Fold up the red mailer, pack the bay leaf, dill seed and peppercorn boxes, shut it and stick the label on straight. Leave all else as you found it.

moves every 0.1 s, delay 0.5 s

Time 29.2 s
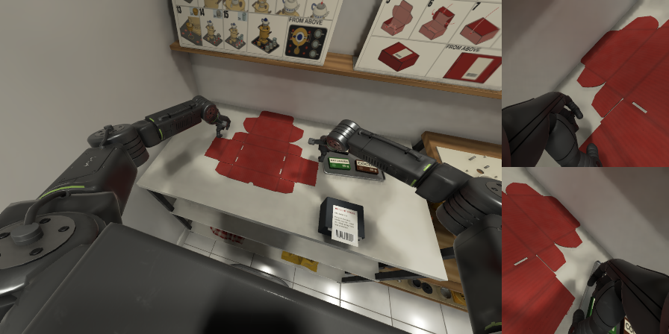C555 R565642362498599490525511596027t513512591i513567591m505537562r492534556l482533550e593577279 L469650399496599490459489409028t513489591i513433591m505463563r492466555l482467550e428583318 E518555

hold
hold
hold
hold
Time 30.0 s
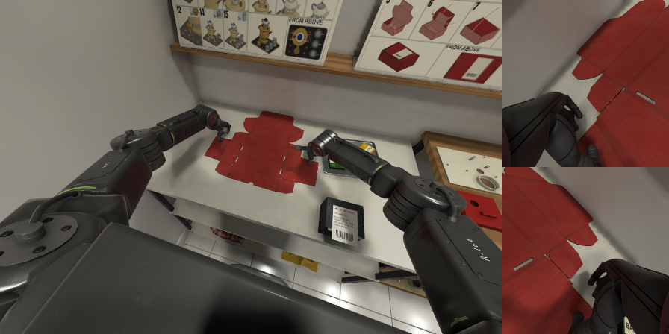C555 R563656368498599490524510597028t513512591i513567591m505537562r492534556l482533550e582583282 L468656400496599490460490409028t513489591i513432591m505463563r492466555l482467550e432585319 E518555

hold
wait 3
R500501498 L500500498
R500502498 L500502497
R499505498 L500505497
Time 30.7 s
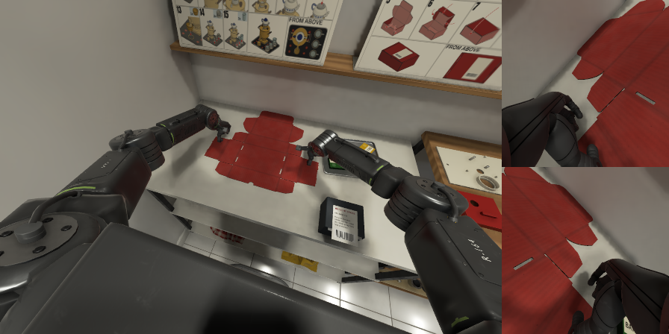C555 R563656368498599490524510597028t513512591i513567591m505537562r492534556l482533550e583583282 L469656400496599490460490409028t513489591i513432591m505463563r492466555l482467550e431585319 E518555

R499507497 L500507497
R499508497 L500507497
R500507497 L499506497
R500504498
L500501498
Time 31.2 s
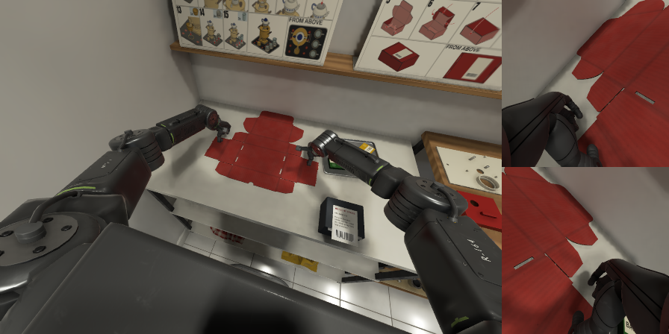C555 R563656368498599490524510597028t513512591i513567591m505537562r492534556l482533550e582584282 L468657400496599490460490409028t513489591i513432591m505463563r492466555l482467550e432585318 E518555

hold
hold
hold
R500500498 L500499498
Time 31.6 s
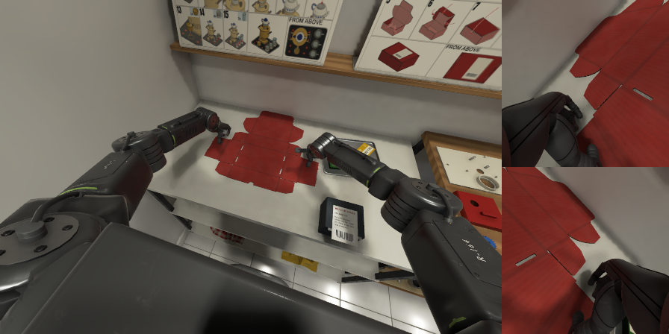C555 R562659367498599490524511597028t513512591i513567591m505537562r492534556l482533550e581585282 L468659399496599490460490409028t513489591i513432591m505463563r492466555l482467550e432586318 E518555

R500502498 L500501498
R500504498 L500503498
R500505498 L501505498
R501505499 L501505498
R501505499 L501505498
R500505499 L500505498
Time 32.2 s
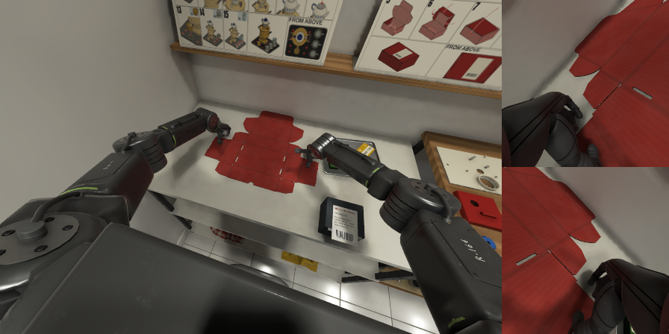C555 R562659367498599490524510597028t513512591i513567591m505537562r492534556l482533550e581585282 L468659400496599490460490409028t513489591i513432591m505463563r492466555l482467550e433587318 E518555

R500506498 L500505498
L500505498
R500499498 L500498498
Li500500502
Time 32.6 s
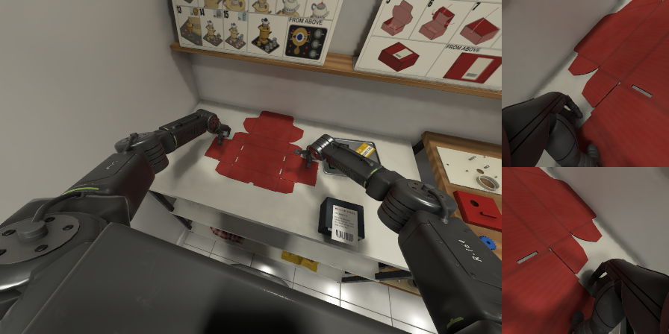C555 R562661367498599490524511597028t513512591i513567591m505537562r492534556l482533550e580586282 L468661400496599490460490409028t513489591i513432591m505463563r492466555l482467550e434587318 E518555

Ri500501502 Li500499502
hold
L500499498
hold
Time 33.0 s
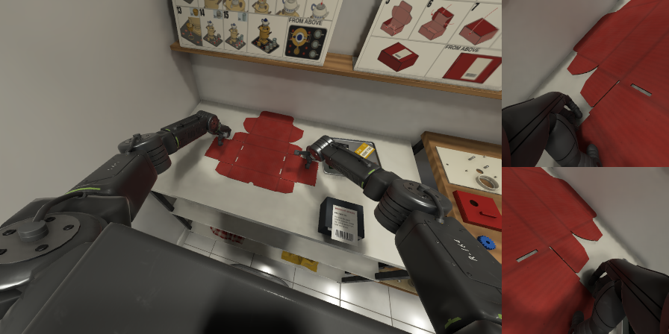C555 R563662368498600490524510597028t513512591i513567590m505537562r492534556l482533550e579587283 L468662400496600491460490409028t513489591i513433590m505463563r492466555l482467550e435588319 E518555

R500500497 L500500497
R499500495i499501501 L499500495i499499501
R499501492 L498501492499500501500
R498501490 L498501491
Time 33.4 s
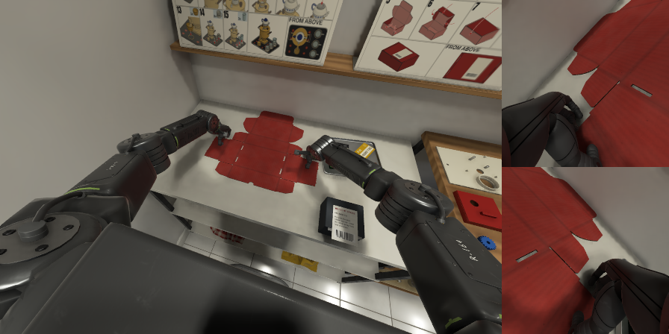C555 R563661368498599490524510597028t513512591i513567591m505537562r492534556l482533550e579586282 L468661400496600491460490409028t513489591i513433591m505463563r492466555l482467550e434588318 E518555

R498501488 L497501489
R496501486 L497501488
R493501482i500499500 L494501484i500501501
R489501475499499500500 L492501477i500502501
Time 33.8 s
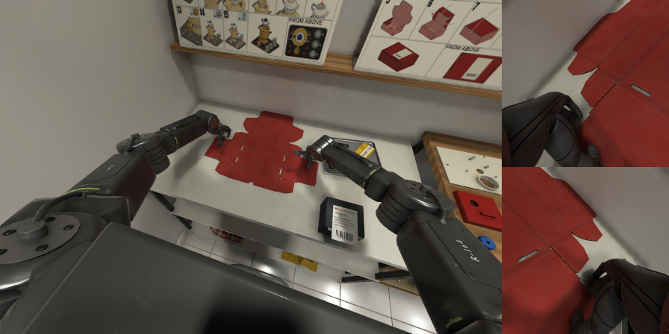C555 R562661367498599490524510597028t513512591i513569592m505537562r492534556l482533550e580586282 L468661399496599491460490409029t513489591i513431592m505463563r492466555l482467550e433588318 E518555

R485501469 L488501470
R483501464i500499500 L487501465500499500500
R482500462e519503485 L486501462i500502500
R482501461i500499500e517503486 L486501461
